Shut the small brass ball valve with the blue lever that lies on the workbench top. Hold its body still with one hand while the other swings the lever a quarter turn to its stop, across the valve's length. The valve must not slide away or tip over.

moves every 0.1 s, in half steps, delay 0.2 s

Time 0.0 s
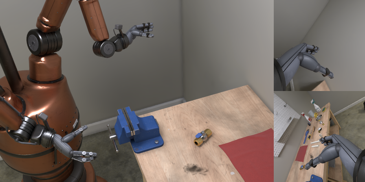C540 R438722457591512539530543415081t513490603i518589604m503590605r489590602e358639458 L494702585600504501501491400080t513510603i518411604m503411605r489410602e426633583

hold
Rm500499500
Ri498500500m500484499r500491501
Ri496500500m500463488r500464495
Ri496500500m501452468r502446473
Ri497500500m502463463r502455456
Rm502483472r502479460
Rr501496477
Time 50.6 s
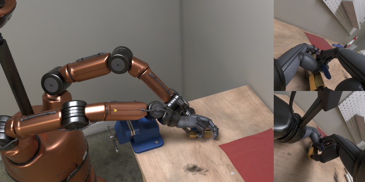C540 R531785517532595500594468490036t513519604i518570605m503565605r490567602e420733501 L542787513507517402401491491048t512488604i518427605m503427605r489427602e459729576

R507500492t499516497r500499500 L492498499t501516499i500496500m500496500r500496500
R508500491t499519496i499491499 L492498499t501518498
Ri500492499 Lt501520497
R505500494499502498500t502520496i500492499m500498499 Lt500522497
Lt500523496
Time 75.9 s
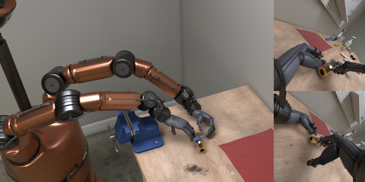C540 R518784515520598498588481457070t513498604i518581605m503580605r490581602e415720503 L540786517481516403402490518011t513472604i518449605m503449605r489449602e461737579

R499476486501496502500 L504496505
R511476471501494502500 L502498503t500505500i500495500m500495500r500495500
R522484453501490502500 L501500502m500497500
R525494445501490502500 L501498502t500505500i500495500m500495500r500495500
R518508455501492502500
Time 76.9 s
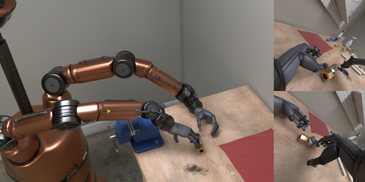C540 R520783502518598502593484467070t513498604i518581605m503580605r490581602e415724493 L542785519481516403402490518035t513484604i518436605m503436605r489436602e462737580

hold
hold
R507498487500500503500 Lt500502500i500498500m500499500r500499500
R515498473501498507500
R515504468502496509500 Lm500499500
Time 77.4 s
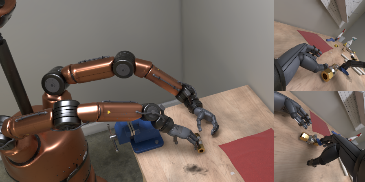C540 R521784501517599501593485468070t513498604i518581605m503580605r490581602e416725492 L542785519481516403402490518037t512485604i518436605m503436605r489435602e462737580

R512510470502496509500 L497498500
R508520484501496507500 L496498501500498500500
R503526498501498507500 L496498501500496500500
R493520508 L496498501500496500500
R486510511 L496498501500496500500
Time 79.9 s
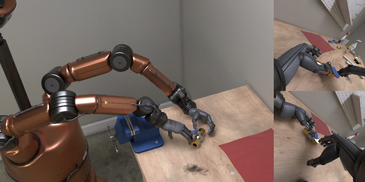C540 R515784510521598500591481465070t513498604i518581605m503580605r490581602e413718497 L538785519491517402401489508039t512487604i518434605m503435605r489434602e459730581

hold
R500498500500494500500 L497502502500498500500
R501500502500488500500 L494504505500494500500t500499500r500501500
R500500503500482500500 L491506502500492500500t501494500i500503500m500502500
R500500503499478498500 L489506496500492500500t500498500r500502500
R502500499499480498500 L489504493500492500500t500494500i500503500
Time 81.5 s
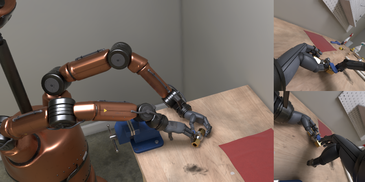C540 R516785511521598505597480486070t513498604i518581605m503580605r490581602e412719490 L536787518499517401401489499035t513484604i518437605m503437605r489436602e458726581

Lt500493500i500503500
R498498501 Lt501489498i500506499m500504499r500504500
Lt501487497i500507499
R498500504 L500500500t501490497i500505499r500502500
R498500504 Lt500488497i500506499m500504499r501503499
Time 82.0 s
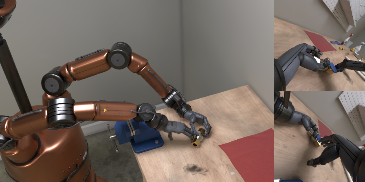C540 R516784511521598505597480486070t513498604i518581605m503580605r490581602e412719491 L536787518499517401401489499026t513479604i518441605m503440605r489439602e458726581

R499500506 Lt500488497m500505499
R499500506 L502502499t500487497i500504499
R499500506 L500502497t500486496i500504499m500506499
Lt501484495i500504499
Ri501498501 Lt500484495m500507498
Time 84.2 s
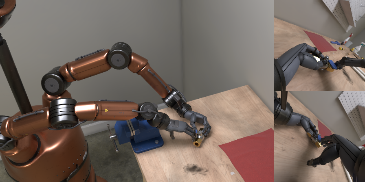C540 R518784512521598505597480485070t513498604i517580605m503580605r490581602e413720492 L536787518499516401401490499013t515474604i518454602m503442606r489438602e458727581

R502502519 L496504482t501469484r501508498
R502502519 L497506480i500509496m500517493
R502504519501494502500 L496506478t500470485i500510496
R502504519 Lm500518493
L496506478
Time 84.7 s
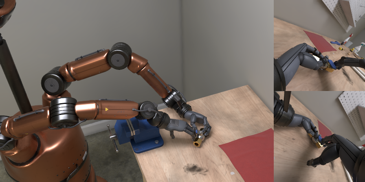C540 R518784513521598504597480485071t513498604i514582605m503580605r490581602e414721492 L536787518499516401401490499010t516471603i517455602m504441606r489438602e459727581

Ri507499501 Lt502469484m500516494r500506499
Ri508498501
Ri509498501
Ri509497501
R500504520i509497501 Lt502467481i500513493m500518493r501507498
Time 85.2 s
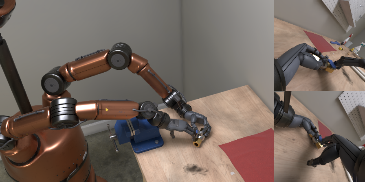C540 R518784513521598505597480485071t513498604i514582605m503581605r490581602e414721492 L536787518499516401400490499010t516470603i517455603m503441607r489437603e459727581

R500504526i509497501 L494508476t503465478i500514492
R499506531500496500500i510497501 L494508472i500515492m501519492
R498506537501496502500i510496501 L492508471
R498508540501496502500 L491508469
R498508540i511494501 L490508465
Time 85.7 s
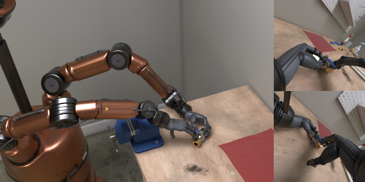C540 R518784513522598504596479482071t513498604i514583605m503581605r490581602e414720494 L536787518499516401400490499010t517469602i518454603m503440607r490436602e459727581

R498506540503492500500 Lr500507499
R499506538i512493502
Ri513493502
Ri513492502
Ri514491502
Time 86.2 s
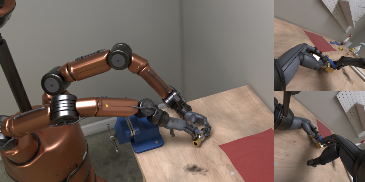C540 R518784515522597505595479478071t513498604i514583604m503581605r490581602e414720496 L536787518499516401400490500010t518469602i519454603m504440607r490435603e459728581

L491506462
R500508543500490503500 L491508459
R501508547500492503500i515490501 L490508457
R502508552501494502500 L487508454
R503508553500496500500i516490501 L486510453r500508498
R503508556498496501500i516490501 L485510451r500508498
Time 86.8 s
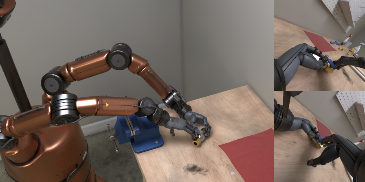C540 R518784515522597504595479475071t513498604i514582605m503580605r490581602e414720498 L536787518499515401400491500010t518469602i519453603m504439607r490434603e459728581

R505510555500498503500
R508510552501500502500i517491502 L483512452t501467480r500507499
R508510549500500503500i517491502
R507510548500500503500 L482512454
R508512547502500503500 L480512455
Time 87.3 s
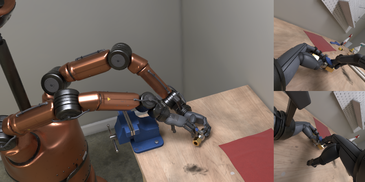C540 R520783519524597501591478464070t513498604i513580605m503580605r490581602e416722505 L536787518500515401400491499010t519467601i519451604m505438607r489433602e459728581

R507512545501498504500i517492501
R506512541500496503500 L479512453
R508514539 Lr501507499
R508512539501488504500i517493501 L478512452
hold
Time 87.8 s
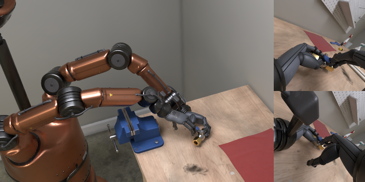C540 R521783521525597498586477454070t513498604i513579605m503580605r490581602e417724510 L535787518500515401400491498010t520466601i520449604m505437607r489431602e459727581

R504514538 Lt499471482r501507499
Ri518493501 L478512449
L479512450
R501514530i519493502 L480510455
R498514524 L482510458
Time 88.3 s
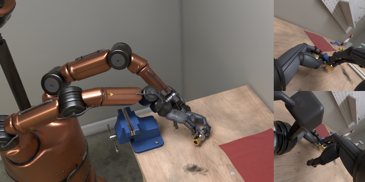C540 R521783522525597497585477453070t513498604i511580604m502581605r490581602e417725510 L535787518501515401400491498010t521464600i520447604m505436608r489429602e459727581

R496514518 L486508463
R497512515 L489508466
R498512517 L489508466
R498512520i514491500 L490508467
Ri512498499 L490506475r501506500
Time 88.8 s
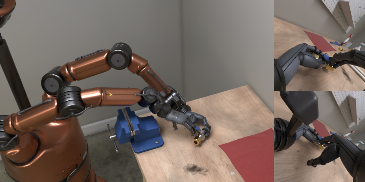C540 R520783520525597498586477455070t513498604i519580606m503581605r490581602e416723509 L536787518500515401400491499010t521465601i520448604m505436608r489430602e459727581

Ri506505499 Lt497481487i497523489m500519492r500505500
R501496512i505509499m501500500 Lt498485490m500509497r500505500
Ri504511498m501501500 Lt497487492i497522490m500506498r500505500
R500496510i503513498 Lt497491495i499520492m500504499
R487492513i503514498 L492500496t497495498i499518494m500503500
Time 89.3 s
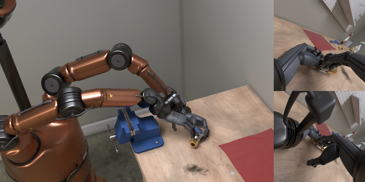C540 R520785522523597499588479457064t513498604i526570607m503579605r490581602e417724509 L535788516499517401401489500000t519452596i517448605m504455602r490441601e459727580

R473484514i502514498e484466489 L492496509t496500500i499515495m500501500r500501500
R464476515i501512497 L494496518t495503502i499511497m500500501
R465478514i499509498 L493496521t496504502i501509497m500499501
R474480512i495499500m499500500 L495494519t496508504i500505499m500498502r500499500
R481480512i493495501 L498492514t496509504i500503499m500498501
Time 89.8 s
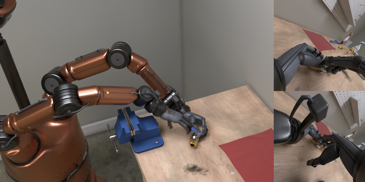C540 R514782525523597500589479459073t513498604i526585604m504581605r490581602e412715507 L534787518499517401401489500000t517456599i517451605m504456603r490444601e458725582

R489478509i493494501 L501494507i500502499m500497501
R494478505i496496501 L501496504t498509503i500499500m500496501r500508501
hold
R498496501
Lt500502500
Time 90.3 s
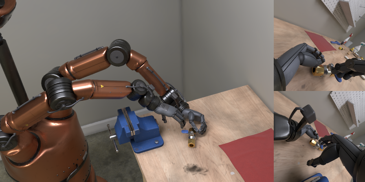C540 R510777527523597500589479459071t513498604i518581605m503581605r490581602e410711508 L534786521499517401401489499002t513467604i517452605m504452605r490446602e457724584

Lt500502500i500498500m500498500r500499500
R500494497 L496496501500500497500t500503500i500497500r500497500
R499486493 L491492505504498492500i500498500r500498500
R498476481 L488490504506498488500t500504500i500496500m500496500r500496500
R494468466 L485492504509498485500t500502500i500498500m500498500r500498500
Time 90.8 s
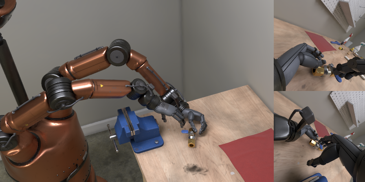C540 R510776527523597500589479459070t513498604i518580605m503581605r490581602e410711507 L533786521500517402400491499010t513472605i517449605m504449605r490449602e457723584

R492462451 L485496504511500481500t500505500i500495500m500495500r500495500
R486456437 L484498502511500479500t500502500i500498500m500498500r500498500
R479456430 L484504502514500479500t500506500i500494500m500494500r500494500
R475458426 L487506503514502479500t500502500i500498500m500498500r500499500
R476464433 L490508500512502480500t500507500i500494500m500494500r500494500
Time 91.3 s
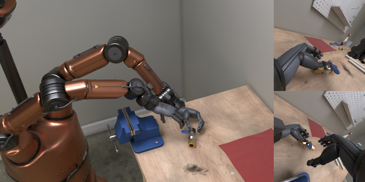C540 R508766514523597500589479459070t513498604i518580605m503581605r490581602e403704498 L529785522504526404400508498019t512476605i517445605m504445605r490444603e455719584

R480472445 L492512499511502481500t500502500i500499500m500499500r500499500
R485482461 L494512499509502485500t500506500i500495500m500494500r500494500
R490488475 L499512498505502491500t500501500i500499500m500499500r500499500
R496494488 L502508499504500495500i500499500m500499500
hold
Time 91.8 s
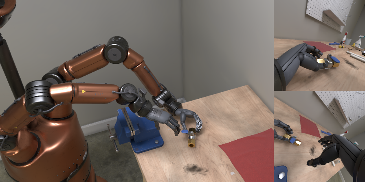C540 R502758499523597500589479459070t513498604i518580605m503581605r490581602e397698489 L527788522507536407403524502031t512482605i517439605m503439605r490438603e456720582

hold
Lt500498500i500502500m500503500r500502500
Lt500495499m500501500
Lt500498500i500501500m500502500r500502500
Lt500497500r500506500
Lt501494499i500503499m500502499r500503500
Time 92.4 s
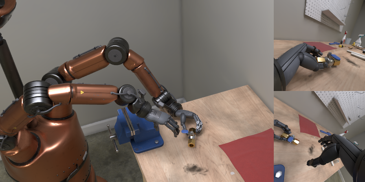C540 R502758498523597500589479459070t513498604i518580605m503581605r490581602e397698489 L527789522508537407403526502027t512480604i517441605m504440605r490440603e456721582

Lt501489497i500506499m500504499
Lt501487497i500507499m500504499r500503499
Lt501489497m500504499
Lm500506499
Li500503499m500507498
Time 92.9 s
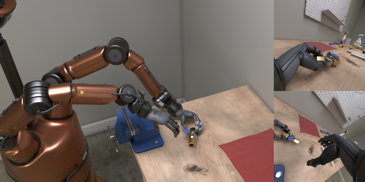C540 R502758498523597500589479459070t513498604i518580605m503581605r490581602e397698489 L528789522508537407403526502019t514475604i517446604m503441605r490444602e456721582

Lr500503499
Lt499490497
hold
Lt498490498
L503498500500502500500
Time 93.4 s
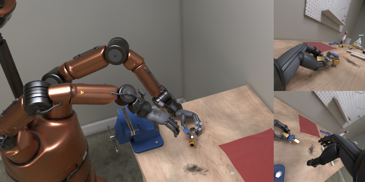C540 R502758498523597500589479459070t513498604i518580605m503581605r490581602e397698489 L528789522508537407403526502018t514475604i518447604m503442605r490445602e456721582

L506496501500506500500
L513496500500512500500
L523496497500520500500
L530496497500526500500
L534496499500530500500
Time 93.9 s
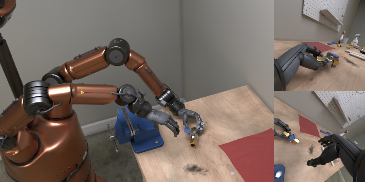C540 R502758498523597500589479459070t513498604i518580605m503581605r490581602e397698489 L530788522499537407404526511018t513476604i518448604m503442605r489445602e458724582

L536498497500530500500
L535500496500530500500
L532500495500526500500
L523500497500520500500
L513500497500512500500t498489496m501506498
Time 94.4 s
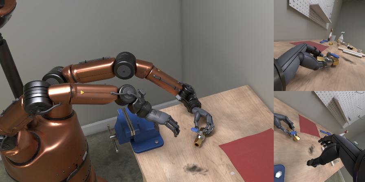C540 R502758498523597500589479459070t513498604i518580605m503581605r490581602e397698489 L539788521473537411411525537018t513476604i518448604m503442605r489445602e463745580

R497498500 L506500498
hold
L501500502500500500500
hold
hold
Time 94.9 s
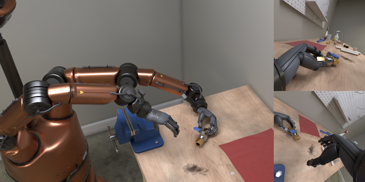C540 R502758498523597500589479459070t513498604i518580605m503581605r490581602e396698489 L541789521468537413413525542018t513476604i518448604m503442605r489445602e464754579

Lt498490497i500500501r500502500
Lt499496499i500500501m500503499r500501500
L502500499t500501500i500499500m500499500r500499500
Lt500502500i500498499m500497500r500498500
Lt500504500i500495500m500495500r500495500
Lt500508500i500491501m500493500r500492500
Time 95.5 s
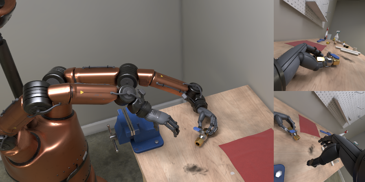C540 R502758498523597500589479459070t513498604i518580605m503581605r490581602e396698489 L541789521468537413413525542020t513478604i518448604m503441605r489444602e464755579

Lt500508500i500491501m500496500
Lt500505500i500493501
hold
hold
Lt500502500i500497500m500499500r500498500
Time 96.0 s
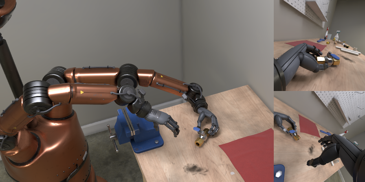C540 R502758498523597500589479459070t513498604i518580605m503581605r490581602e396698489 L541789521468537413413525542036t513485604i518438605m503435605r489436602e464755579

L500496503t500503500i500497500m500497500r500497500
L502494506500498500500t500502500m500498500r500498500
L506488511500492500500t500504500i500496500m500496500r500496500
L508478517499488498500t500502500i500498500m500498500r500498500
L510464525499484498500t500505500i500495500m500495500r500495500
L512454531500480500500t500502500i500498500m500498500r500498500
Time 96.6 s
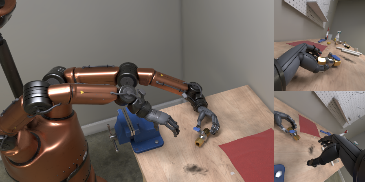C540 R502758498523597500589479459070t513498604i518580605m503581605r490581602e396698489 L542787523472536411411525539044t512489604i518432605m503432605r489432602e464749580

L508446539500478500500t500506500i500494500m500495500r500494500
L503442546500478500500t500502500i500498500m500499500r500499500
L497446545500480500500t500506500i500494500m500494500r500495500
L492456539500484500500t500502500i500499500m500498500r500499500
L492470529500490500500t500505500i500496500m500495500r500495500
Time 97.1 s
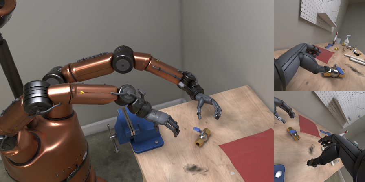C540 R502758498523597500589479459070t513498604i518580605m503581605r490581602e396698489 L545774533490536407406526521054t512494604i518427605m503428605r489427603e459728586

L494480518500494500500
L497490510
hold
hold
hold
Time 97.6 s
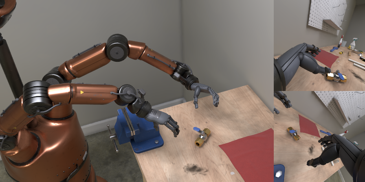C540 R502758498523597500589479459070t513498604i518580605m503581605r490581602e396698489 L543767539496536407404526514063t512499604i518423605m503422605r489422603e456721589

hold
hold
hold
hold
hold
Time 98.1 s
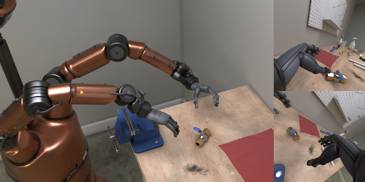C540 R502758498523597500589479459070t513498604i518580605m503581605r490581602e396698489 L543767539496536407404526514064t512499604i518423605m503422605r489422603e456721589

hold
hold
hold
hold
hold
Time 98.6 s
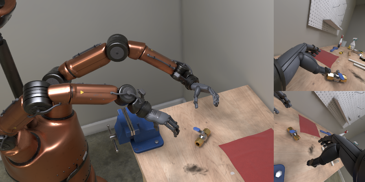C540 R502758498523597500589479459070t513498604i518580605m503581605r490581602e396698489 L544767539496536407404526514064t512499604i518423605m503422605r489422603e456721589

done
